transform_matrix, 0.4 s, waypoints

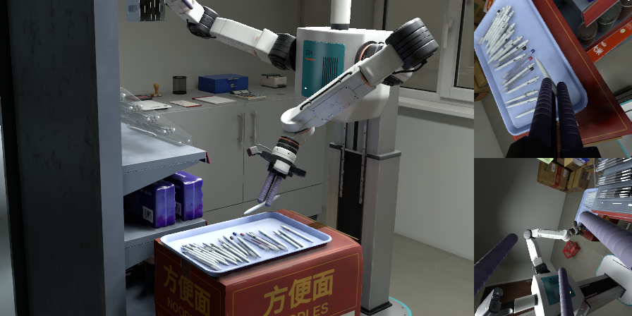R 567 -228 1418, 17 91 -37, 85 -32 -41, 116. L 575 221 863, 54 4 -84, -35 -90 -27, 12. Camera 1714 1500 1436, -61 -75 -25, -78 63 2
right matrix: 0.499 0.850 0.167 0.567 0.247 -0.325 0.913 -0.228 0.830 -0.414 -0.372 1.418; gripper: 0.116
left matrix: 0.765 -0.351 0.540 0.575 -0.441 -0.896 0.043 0.221 0.469 -0.271 -0.841 0.863; gripper: 0.012

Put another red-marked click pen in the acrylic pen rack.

right matrix: 0.498 0.851 0.168 0.567 0.248 -0.325 0.913 -0.228 0.831 -0.413 -0.373 1.418
left matrix: 0.516 -0.700 0.494 0.569 -0.746 -0.651 -0.143 0.169 0.421 -0.294 -0.858 0.939; gripper: 0.011
